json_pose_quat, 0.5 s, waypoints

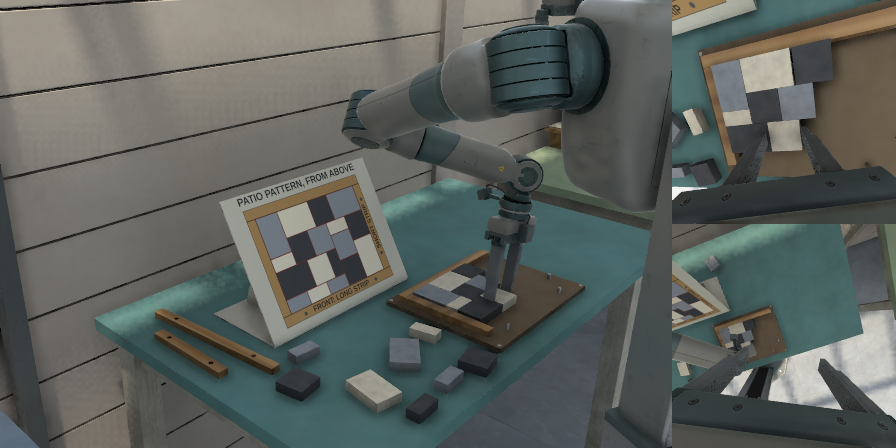R 498 -158 1358, 0 0 -100, 0 -100 0, 128. L 371 40 921, -8 16 -98, 45 -88 -18, 62. Base. Camera -786 847 1628, 87 -32 -38, -35 -94 1
{"right": {"position": [0.498, -0.158, 1.358], "rotation": [0.000, 1.000, 0.000, -0.001], "gripper": 0.128}, "left": {"position": [0.371, 0.040, 0.921], "rotation": [0.089, -0.968, -0.232, 0.022], "gripper": 0.062}, "base": [0.000, 0.000, 0.000]}

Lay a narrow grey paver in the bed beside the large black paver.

{"right": {"position": [0.498, -0.159, 1.358], "rotation": [0.001, 1.000, 0.000, -0.001]}, "left": {"position": [0.368, 0.042, 0.949], "rotation": [0.084, -0.968, -0.235, 0.029]}}
